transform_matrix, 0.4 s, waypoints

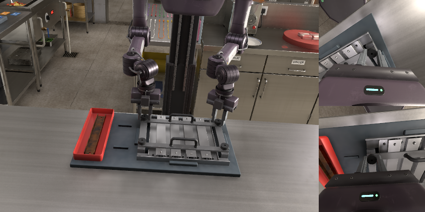R 423 -166 65, 0 0 -100, -2 100 0, 29. L 421 133 67, 0 0 -100, 55 84 0, 29. Base. Camera 1433 -131 739, -85 2 -52, -2 100 7
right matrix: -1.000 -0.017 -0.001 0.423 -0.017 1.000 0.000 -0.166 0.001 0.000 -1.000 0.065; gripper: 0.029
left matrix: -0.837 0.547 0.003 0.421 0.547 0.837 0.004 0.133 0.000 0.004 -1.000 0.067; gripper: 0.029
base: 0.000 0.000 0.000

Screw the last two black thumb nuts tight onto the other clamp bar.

right matrix: -0.587 0.810 -0.002 0.422 0.810 0.587 0.002 -0.166 0.002 0.000 -1.000 0.066; gripper: 0.000
left matrix: -0.028 1.000 0.004 0.421 1.000 0.028 0.000 0.134 0.000 0.004 -1.000 0.067; gripper: 0.000
